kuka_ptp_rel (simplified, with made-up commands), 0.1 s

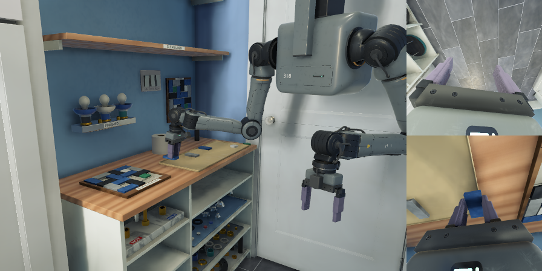R joints -4 8 37 103 26 -98 9, 318 -569 62, 5 -15 -99, 94 33 0, 36. L joints -28 16 -16 131 12 -95 9, 267 218 55, 9 5 -99, 2 100 5, 94. Torso joints 535. Base. Camera 1032 674 465, -57 -79 -21, -81 59 0

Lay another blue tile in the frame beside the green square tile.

R: PTP_REL {A1 0.97, A2 0.95, A3 -3.13, A4 -1.10, A5 0.43, A6 -0.04, A7 2.58}
R: GRIP(1.4)
L: PTP_REL {A1 0.05, A2 0.00, A3 -0.04, A4 -0.02, A5 0.00, A6 -0.01, A7 0.03}
